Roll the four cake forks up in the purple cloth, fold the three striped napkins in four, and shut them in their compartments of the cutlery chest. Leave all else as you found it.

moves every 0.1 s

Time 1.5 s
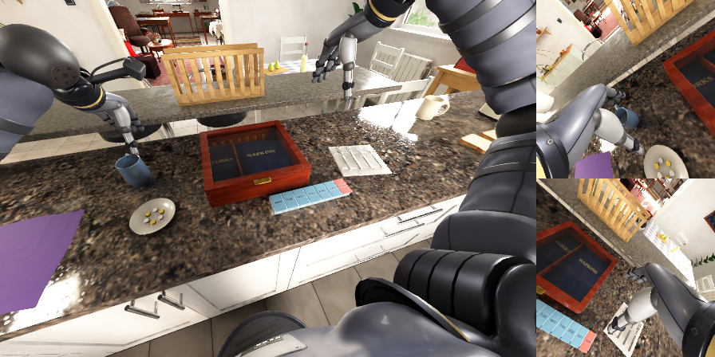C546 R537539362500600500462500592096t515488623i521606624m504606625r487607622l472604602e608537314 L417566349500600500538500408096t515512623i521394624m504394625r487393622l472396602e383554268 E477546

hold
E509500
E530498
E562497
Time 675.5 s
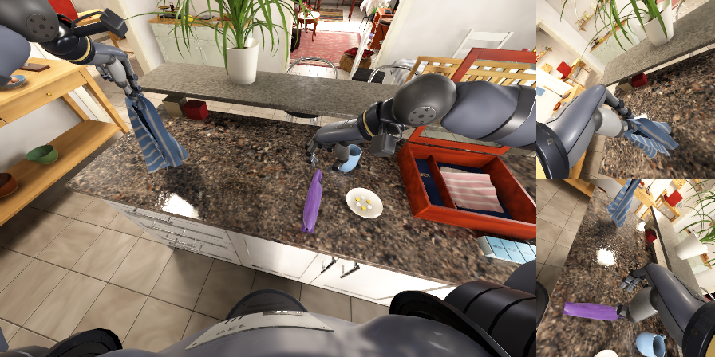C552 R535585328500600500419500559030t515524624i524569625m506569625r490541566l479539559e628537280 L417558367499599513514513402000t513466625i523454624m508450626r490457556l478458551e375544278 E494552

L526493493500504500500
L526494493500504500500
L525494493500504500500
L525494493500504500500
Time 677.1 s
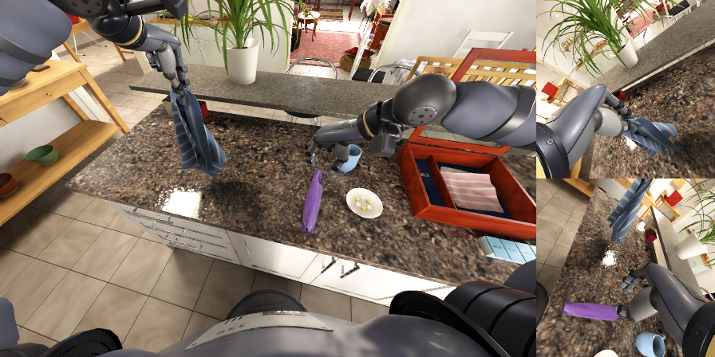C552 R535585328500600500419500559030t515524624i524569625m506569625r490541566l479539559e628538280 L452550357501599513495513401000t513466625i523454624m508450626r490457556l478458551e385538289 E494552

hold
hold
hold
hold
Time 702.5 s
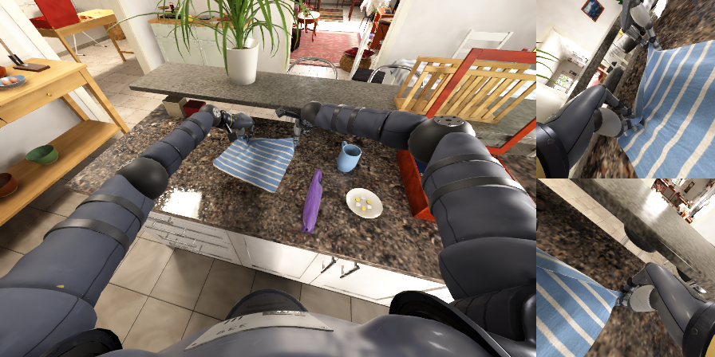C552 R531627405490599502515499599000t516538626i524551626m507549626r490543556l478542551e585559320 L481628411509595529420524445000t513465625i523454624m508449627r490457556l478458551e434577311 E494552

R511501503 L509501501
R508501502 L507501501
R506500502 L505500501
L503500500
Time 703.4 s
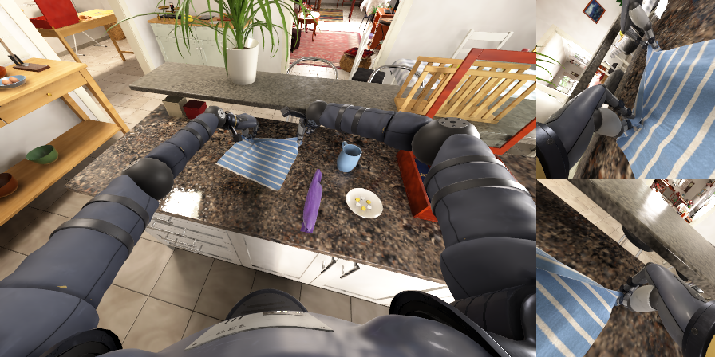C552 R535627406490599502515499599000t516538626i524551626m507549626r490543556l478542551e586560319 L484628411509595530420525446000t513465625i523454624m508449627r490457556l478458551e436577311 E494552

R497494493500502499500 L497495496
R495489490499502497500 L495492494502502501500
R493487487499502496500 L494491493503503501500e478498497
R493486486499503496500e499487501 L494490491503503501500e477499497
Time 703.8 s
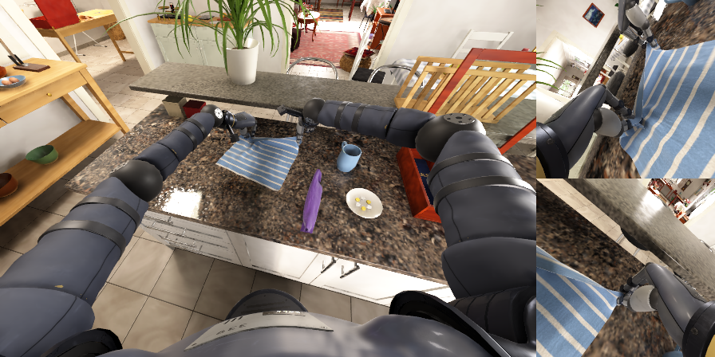C552 R533623402494600502518499598000t516538626i524551626m507549626r490543556l478542551e587557319 L482625409509594533418526449000t513465625i523454624m508449627r490457556l478458551e429578310 E494552

R493487486499503497500e498487501 L494491490502503501500e479500495
R493487486498503497500 L494492490501504501500e482499495
R493488486499503496500 L494494489501506502500
R492490485500503497500 L494495489501506502500
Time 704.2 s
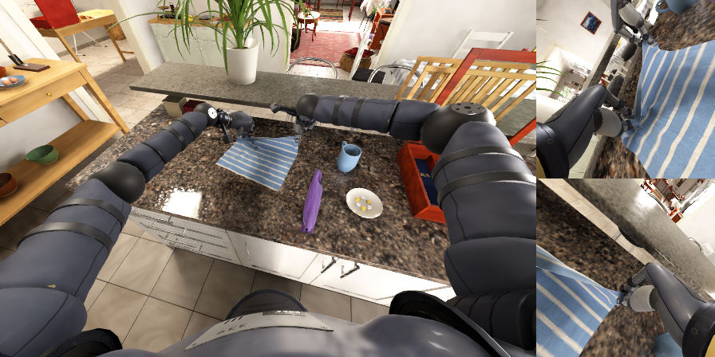C552 R530618396499600501522500597000t516538626i524551626m507549626r490543556l478542551e586552320 L480621405509593534414525455000t513465625i523454624m508449627r490457556l478458551e421577308 E494552

R491491483501503498500 L493495489501506502500
R492493482501504499500 L494497488500506502500
R492494482502504499500 L495498489500507502500
R492495482502503499500 L495499490499507503500
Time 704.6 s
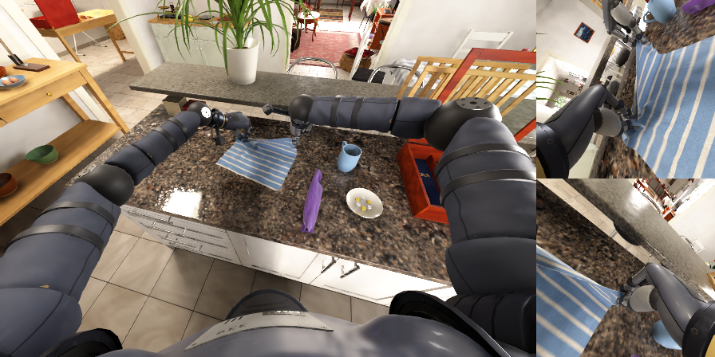C552 R527614388501600503528497596000t516538626i524551626m507549626r490543556l478542551e586550319 L477620400510593535410523463000t513465625i523454624m508449627r490457556l478458551e416578306 E494552

R491496482502503499500 L495500491498506503500
R491496482502503498500e496493501 L496501492498506502500
R491497481502503498500 L496501493498507502500
R491499481502503499500 L495501493498506503500
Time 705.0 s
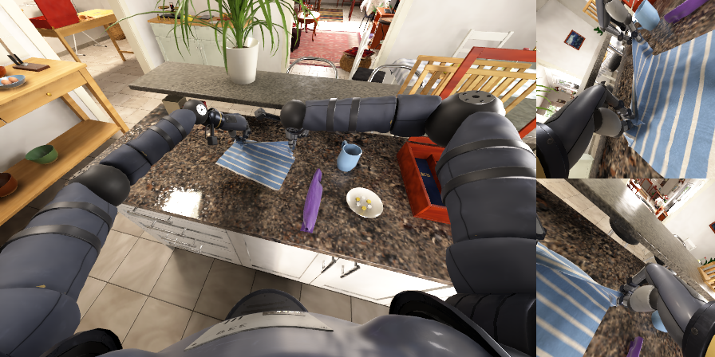C552 R523612381503600507532493595000t516538626i524551626m507549626r490543556l478542551e585547320 L475620396509595531406518472000t513465625i523454624m508449626r490457556l478458551e414577306 E494552

R491502482502504499500 L496501493498506503500
R491504482503504499500 L496503493498506503500
R491506482503503499500 L496503494498506503500
R492507482503503498500 L496503494498506503500
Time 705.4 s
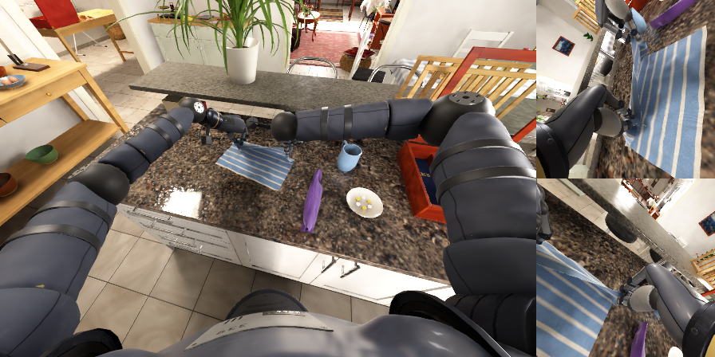C552 R519614373505599511537488592000t516538626i524551626m507549626r490543556l478542551e582549321 L473621393508596528403513480000t513465625i523454624m508449626r490457556l478458551e414576306 E494552

R492507482503504498500 L497503494497506502500
R491508483503504499500 L498503494497506502500
R492509484502504499500 L497504495497506502500
R492511484502503499500e488506504 L497504495496506502500
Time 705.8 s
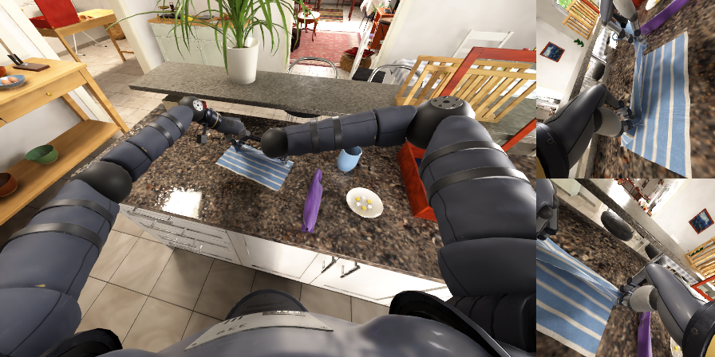C552 R515617366508599515542483589000t516538626i524551626m507549626r490543556l478542551e578551322 L472622391507597523401510489000t513465625i523454624m508449626r490457556l478458551e416576307 E494552

R493513485502503499500e488505504 L497505495496506502500
R493513486502503499500 L497505494497506503500
R494513487502503499500 L498505494497506503500
R494511489502502500500 L498503496497505502500
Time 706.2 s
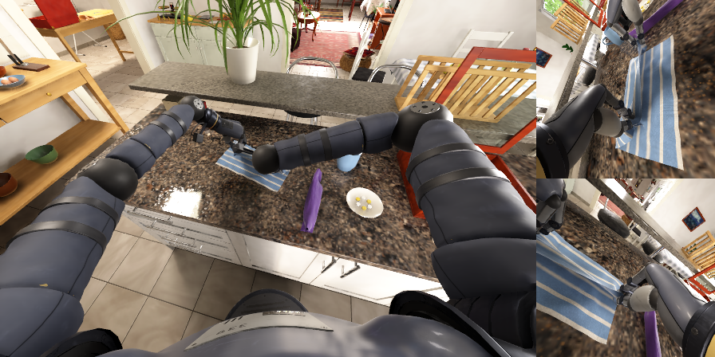C552 R512623360510598518545480587000t516538626i524551626m507549626r490543556l478542551e573555324 L471625388505598518400506497000t512465625i523454624m508449626r490457556l478458551e419575308 E494552

R496508492502502500500 L498503497498503501500
R499504496
hold
hold
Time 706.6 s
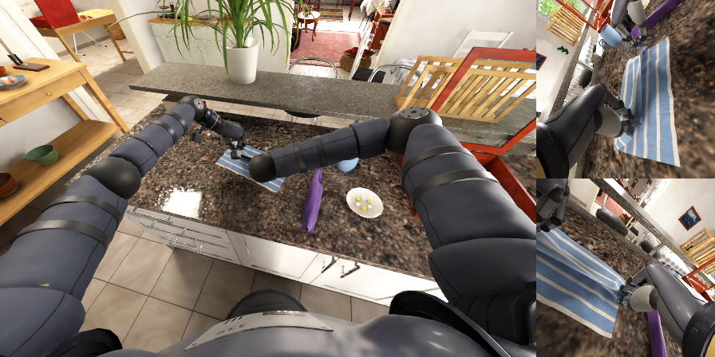C552 R511625358510598520547478586000t516538626i524551626m507549626r490543556l478542551e571557324 L470625387505599516400505500000t512465625i523454624m508449627r490457556l478458551e420574309 E494552

hold
R499501498 L499501499499501501500
R497502495 L498503497498502501500
R496504492500499499500 L497505496496502502500
R495505491501498499500 L496506495495503502500
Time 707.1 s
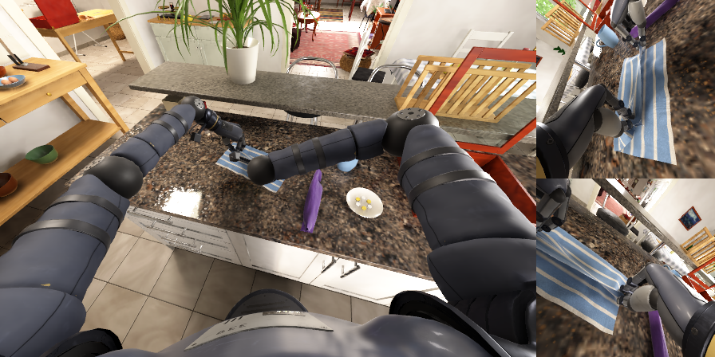C552 R510626356510598520546478586000t516538626i524551626m507549626r490543556l478542551e570558324 L469627386503599512400503502000t512465625i523454624m508449627r490457556l478458551e422574309 E494552

R495505490501499499500 L496506495495503502500
R495505490501499499500 L496507494495503502500
R495506490 L495508495495503502500
R495507490 L496508495495503501500
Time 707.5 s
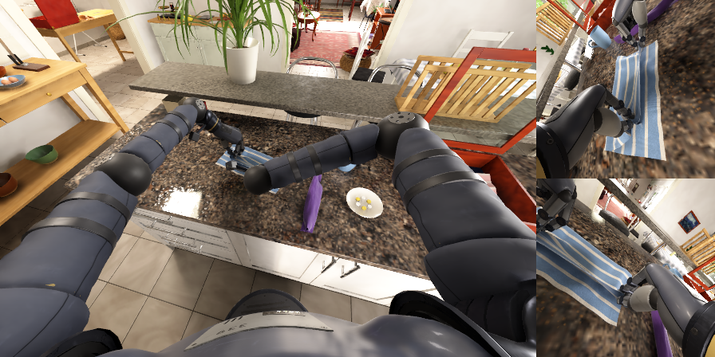C552 R508628352511597521544476586000t516538626i524551626m507549626r490543556l478542551e567560324 L468630384501600505400501507000t512465625i523454624m508449626r490457556l478458551e427573311 E494552

R497506492 L497507496496502501500
R498504495 L498505498497501501500
R500502497 L499502499
hold
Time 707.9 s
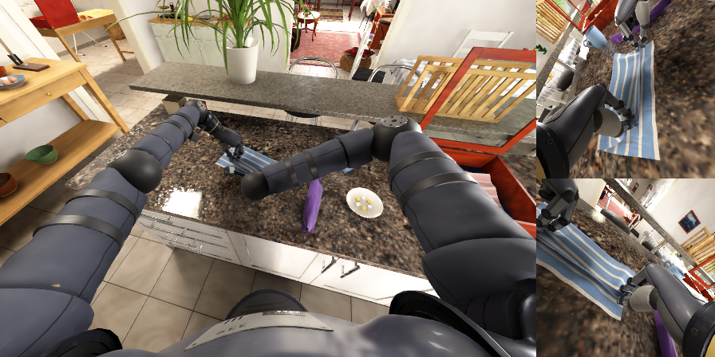C552 R507630349511597521544476586000t516538626i524551626m507549626r490543556l478542551e565562324 L467632382500600500400500509000t512465625i523454624m508449626r490457556l478458551e432572312 E494552

L499500500500500500500t504481494
hold
R500500500 L500500500
hold
hold
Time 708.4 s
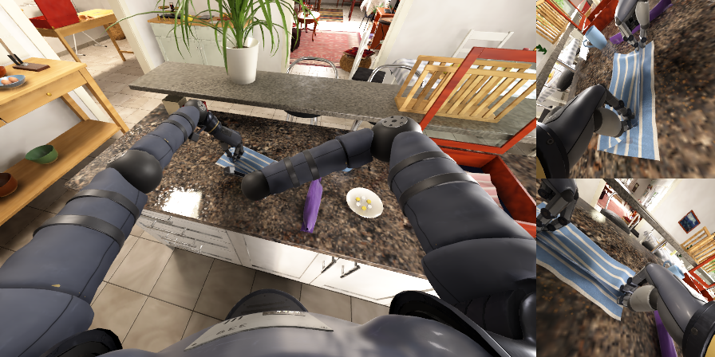C552 R507630350511597521545476586000t516538626i524551626m507549626r490543556l478542551e565562324 L467632382500600500400500509000t512465625i523454624m508449626r490457556l478458551e432572312 E494552

L499501500
L499502500
hold
hold
L500501500
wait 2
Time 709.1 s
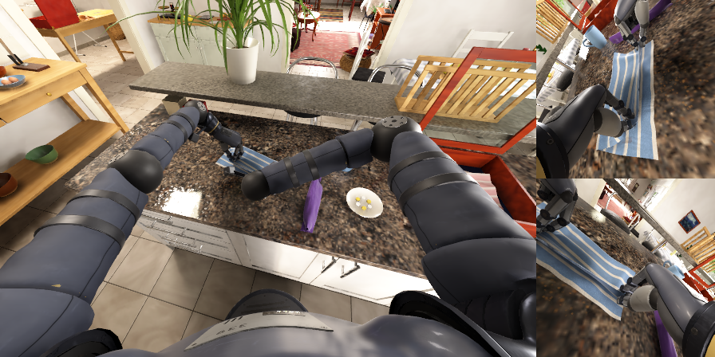C552 R507630350511597521545476586000t516538626i524551626m507549626r490543556l478542551e565562324 L467633382500600500400500509000t513465625i523454624m508450626r490457556l478458551e432573312 E494552

hold
Lt504484495i499503499m498506496
L498501500t503498498i501489502m499492499r500502504l500500502
L497501500t502514500i501476503m499480500r500504506l501503505
L497500500t501521500i501473502m499475500r500502505l501504506
L497499500t500521500i500476498m499478499r500500503l501502506
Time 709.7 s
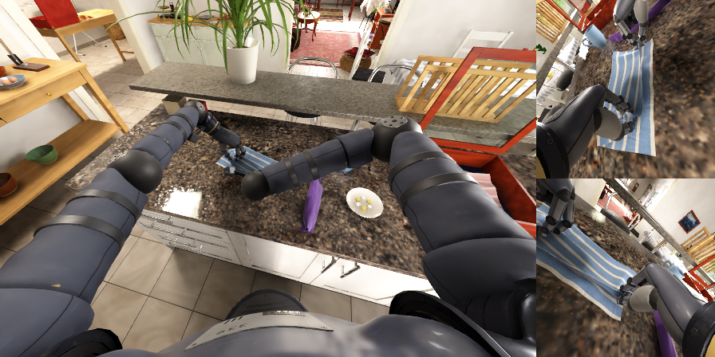C552 R507631349511597521544476586000t516538626i524551626m507549626r490543556l478542551e565562324 L466633382500600500400500509025t515474625i524435628m507433626r490460561l479461555e432573312 E494552

L497499500t500511499m499489499r500500502
L497500500r500500502
L497500500t500501500r500500502l500500501
L497500500r500500502l500500501
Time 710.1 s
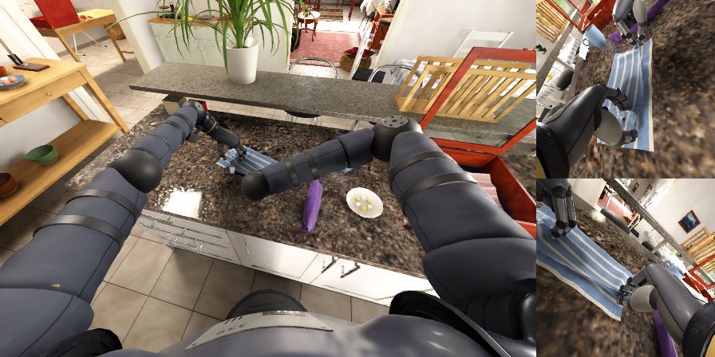C552 R507630349511597521544476586000t516538626i524551626m507549626r490543556l478542551e565562324 L464633382500600500400500509048t515485624i524422625m506422625r490460564l479461559e432572312 E494552

L497499500r500500502
L497500500
L497501500
L497501500
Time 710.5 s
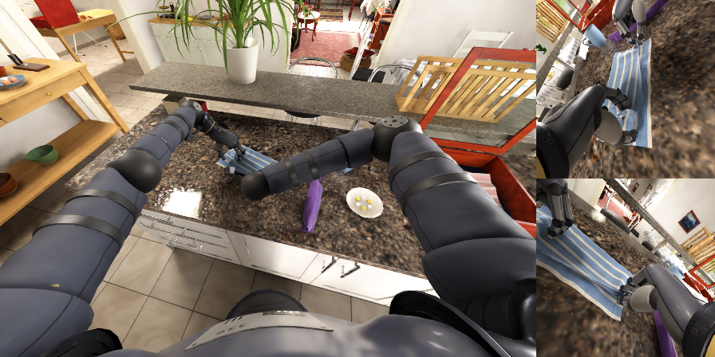C552 R507630350511597521544476586000t516538626i524551626m507549626r490543556l478542551e565562324 L463633382500600500400500509048t515485624i524422625m506422625r490460566l479461560e432572312 E494552

L497501500
L497500501
L497500500
L498501500
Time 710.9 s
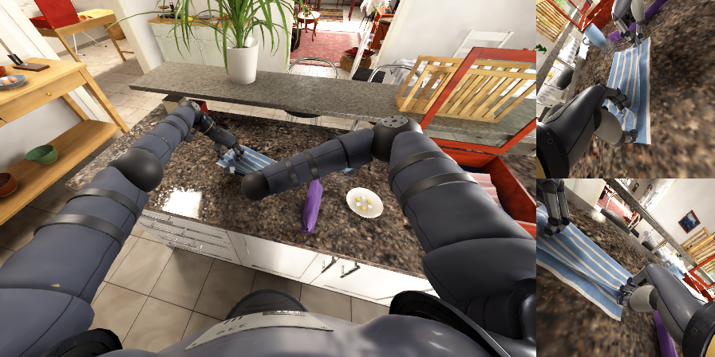C552 R507630349511597521544476586000t516538626i524551626m507549626r490543556l478542551e565562324 L462633383500600500400500509048t515485624i524422625m506422625r490460566l479461560e432572312 E494552

L497502500
L498500500
hold
hold
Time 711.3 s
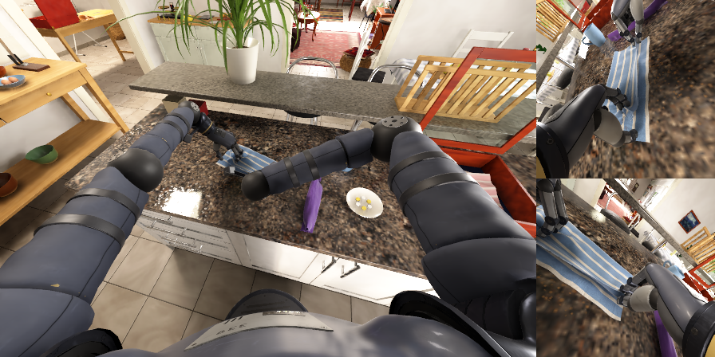C552 R507630349511597521544476586000t516538626i524551626m507549626r490543556l478542551e565562324 L461634383500600500400500509049t515485624i524422625m506422625r490460566l479461560e433572312 E494552

hold
L500500500e505497501
L500500500500500501500
L499499500500499502500
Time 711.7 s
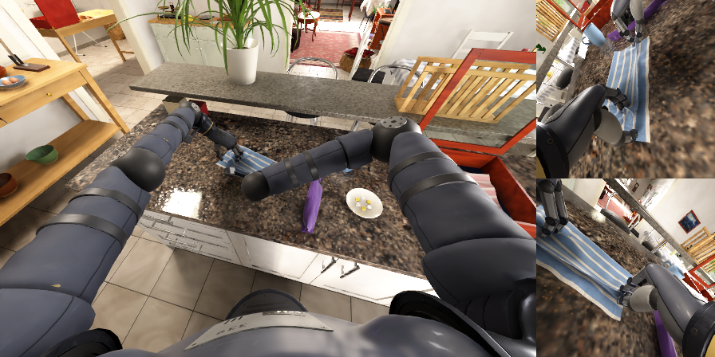C552 R507631349511597521544476586000t516538626i524551626m507549626r490543556l478542551e565562324 L461634383499600500400499509049t515485624i524422625m506422625r490460566l479461560e434572312 E494552

L498499500500498504500
L498498500501498506500
L497498500501498507500
L496499500500498507500
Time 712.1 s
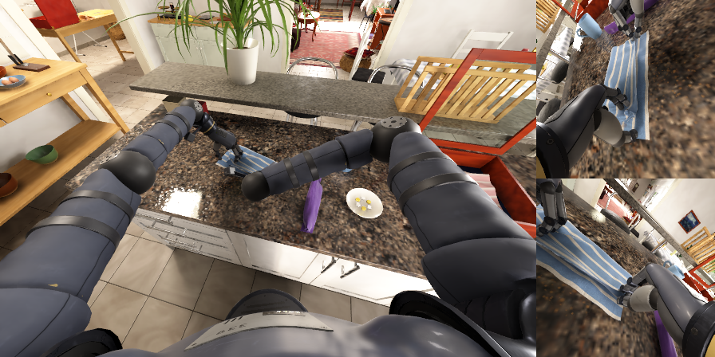C552 R507631349511597521544476586000t516538626i524551626m507549626r490543556l478542551e565562324 L459634383491600501401491506049t515485624i524422625m506421625r490460566l479461560e429573311 E494552

L495499500500498505500m501501500
L493499501
L490500501500499501500
L490500501500498500500
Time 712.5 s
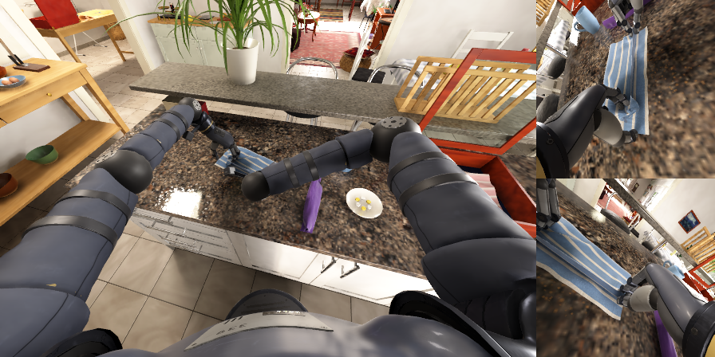C552 R507631350511597521545476586000t516538626i524551626m507549626r490543556l478542551e565562324 L456633383487599500401487504049t515485624i524420625m507421625r490460566l479461560e427572311 E494552

L490501500i499501500
L491501500500499500500m499501500
L491500501500499500500i499502501m499501500
L490500501500498501500
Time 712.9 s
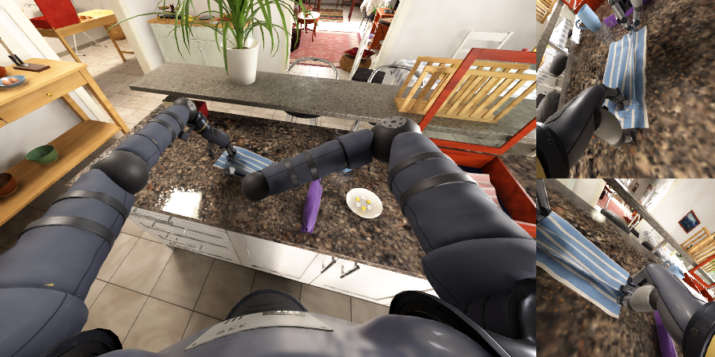C552 R507631350511597521544476586000t516538626i524551626m507549626r490543556l478542551e565562324 L452633383488599500401488502050t515485624i524419626m506421625r490460566l479461560e425572311 E494552

L490501501i499504500
L489501501500498500500m500502500
L489501501i499507499
L489501501500498501500
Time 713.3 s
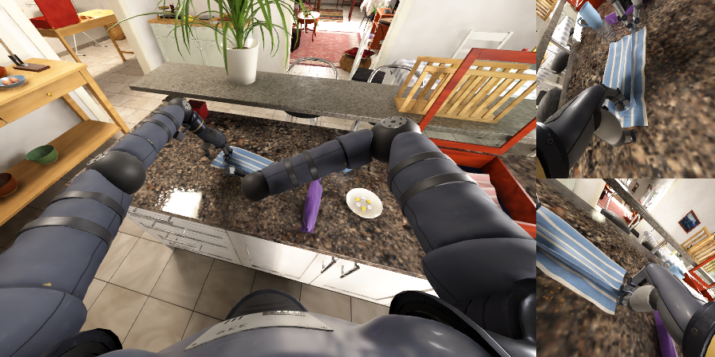C552 R507631350511597521544476586000t517538626i524551626m507549626r490543556l478542551e565562324 L449633383488599500401488500050t515485624i524419626m506421625r490460566l479461560e424572311 E494552

L489501501i499506500m500502500
L489499501i498507500
R501500499500500499500i498492497 L490497501i498508500
L491495501i498508499m500503500
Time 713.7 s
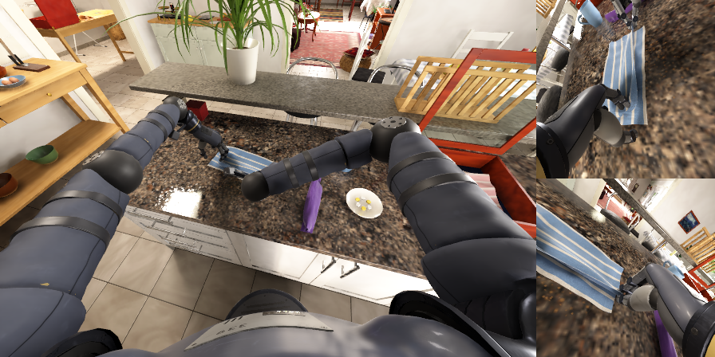C552 R507631349512597521544476586000t518540626i525552626m507547625r490543556l478542551e565562324 L445632384487599499401487499047t515485624i523425626m507421626r490460566l479461560e423571310 E494552

L494494500i500500499
Rt498514495 L496495500500499500500i501496500
L498497500m500500499
L500498500
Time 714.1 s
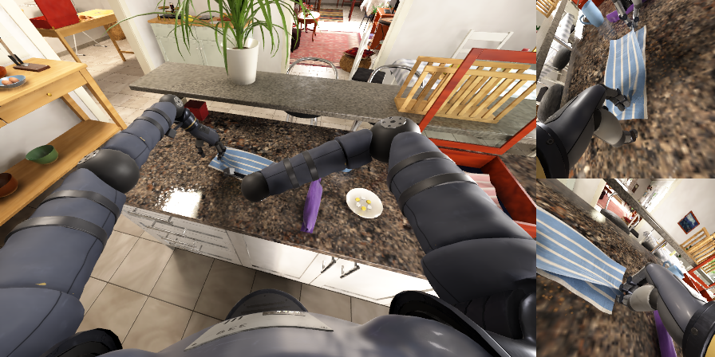C552 R507631349512597521544476586000t518540625i525552626m507547625r490543556l478542551e565562324 L443630384487599499401487498047t515485624i524423625m506423625r490460566l479461560e421570310 E494552

Lm500498500
hold
R500500500
R499500500
R498500500
R496501499
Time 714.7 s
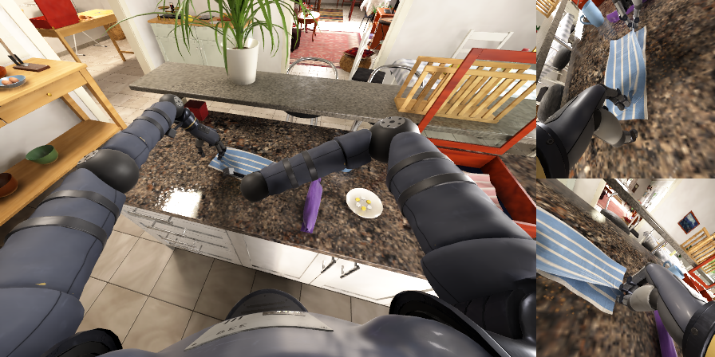C552 R507631349512597521544476586000t518540625i525552626m507547625r490543556l478542551e565562324 L443630384487599499401487498048t515485624i524422625m506422625r490460566l479461560e421570310 E494552

R494501499
R493501499
R493500499501500501500
R494500500
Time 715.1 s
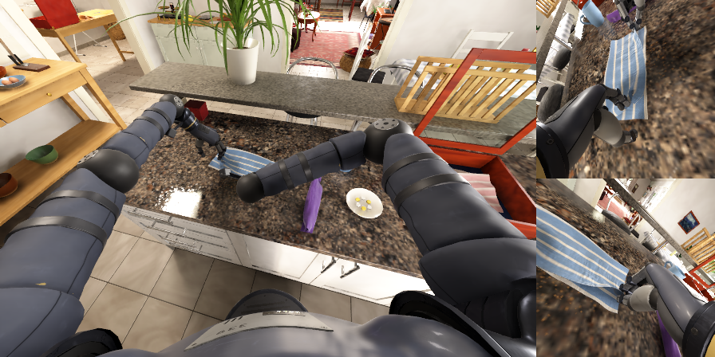C552 R504632349511597522545475586000t518540625i525552626m507547625r490543556l478542551e562563324 L443630384487599499401487498048t515485624i524422625m506422625r490460566l479461560e421570310 E494552

R495500500
R496501500
Re496496501
hold
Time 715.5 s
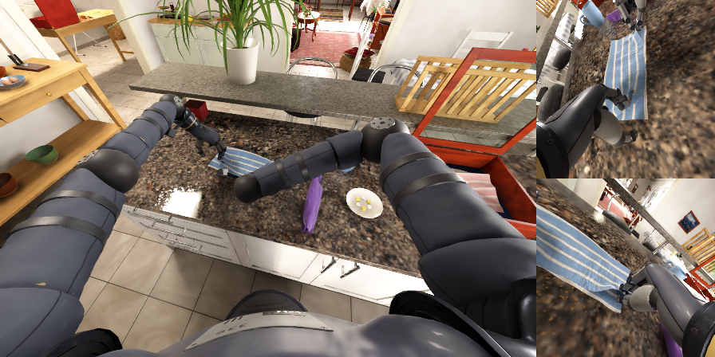C552 R502631349511597522545475586000t518540625i525552626m507547625r490543556l478542551e560563325 L443630384487599499401487498048t515485624i524422625m506422625r490460566l479461560e421570310 E494552

hold
R501499499
hold
Rt498511496i498494498m499497498r500500501l500499501
Rt498501498i499502500m500506500r500499504l501498503
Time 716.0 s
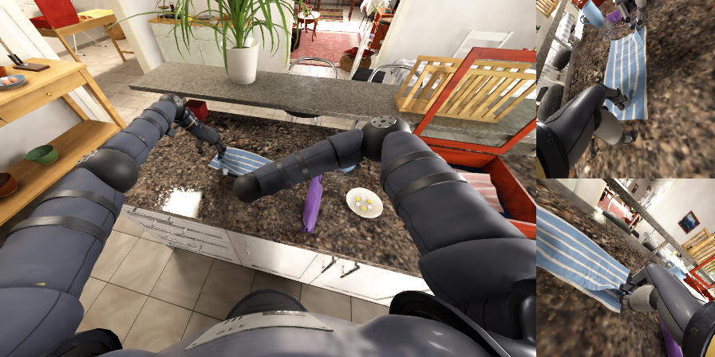C552 R502631349511597522545475586000t518540625i525552626m507547625r490543556l478542551e560562325 L443630384487599499401487498048t515485624i524422625m506422625r490460566l479461560e421570310 E494552

Rt497490499i500513501m500517501r501498508l501498506
Rt497487499i500515500m500520500r500499506l501498507
Rt498486500i499513499m500517500
Rt499493500i499506499m500507500r500500502
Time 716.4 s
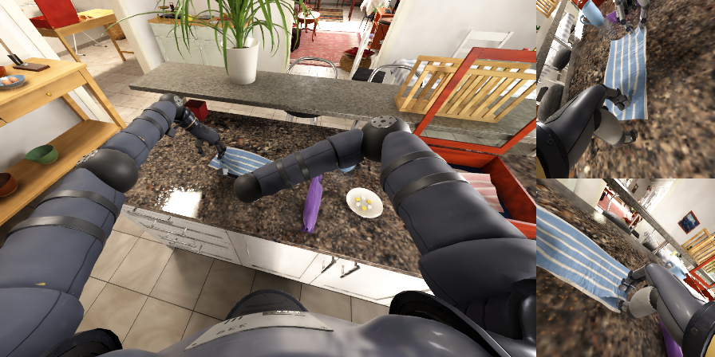C552 R502631349511597522545475586021t515529624i525565626m506565625r490541563l478539558e560562325 L443630384487599499401487498048t515485624i524422625m506422625r490460566l479461560e421570310 E494552

Rt500497500r500500502l500500502
hold
Rr500500502
Rr500499501
R499500498l501500500
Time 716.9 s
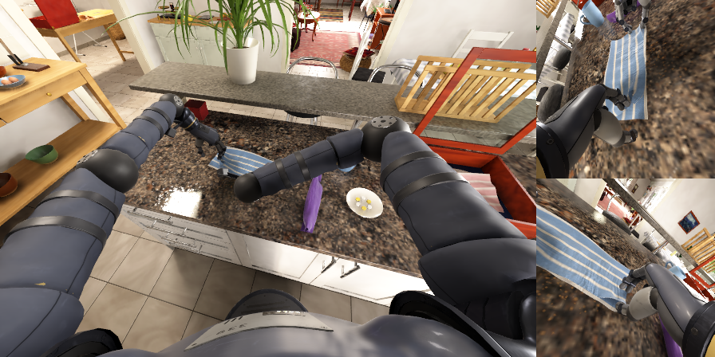C552 R502631349511597522545475586026t515527624i524567626m506567625r490541566l478539560e560562325 L443630384487599499401487498048t515485624i524422625m506422625r490460566l479461560e421570310 E494552

R497500495
R496499493
R495499492
R495499492
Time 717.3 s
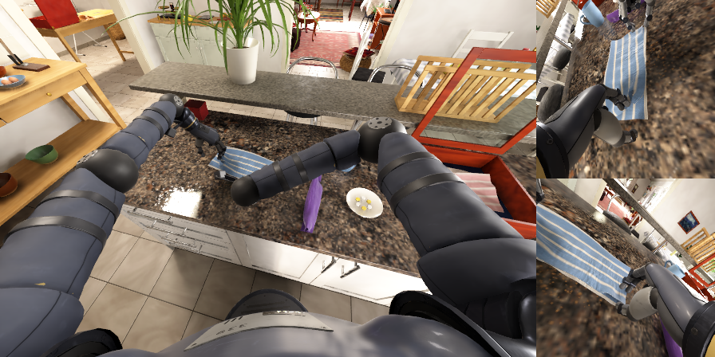C552 R501631346511597522545475586026t515526624i524567626m506567625r490540566l479539560e559563325 L443630384487599499401487498048t515485624i524422625m506422625r490460566l479461560e421570310 E494552

R496499492
R496499492
R495499492
R496499494
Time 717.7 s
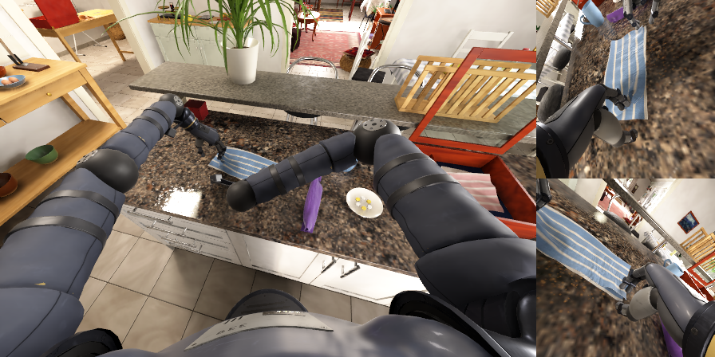C552 R499631343511597522544475586026t515526624i524567626m506567625r490540566l479539560e557564325 L443630384487599499401487498048t515485624i524422625m506422625r490460566l479461560e421570310 E494552

hold
hold
hold
R499493500499497499500t500492500i500508500m500508500 L499498499
R497485500498494499500t500483500i500517500m500517500 L497495498
